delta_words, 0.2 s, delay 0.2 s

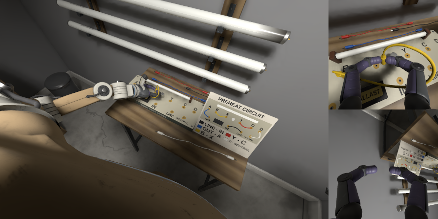R 466 432 35, 6 77 64, -100 0 10, 25, tips 0 -21 130, 0 20 130. L -39 586 520, 64 56 52, 66 -6 -75, 6, tips 0 12 130, 0 -11 131. Base. Head 31 56. Camera 1421, 0 83 56, 100 0 0

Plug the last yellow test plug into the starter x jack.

R right 0 tipaway 0 open 1t500500501i500501500 L left 5 down 2 away 6 tipaway 1 cw 1 tipleft 1 close 6t500493496i500514492 B500500500
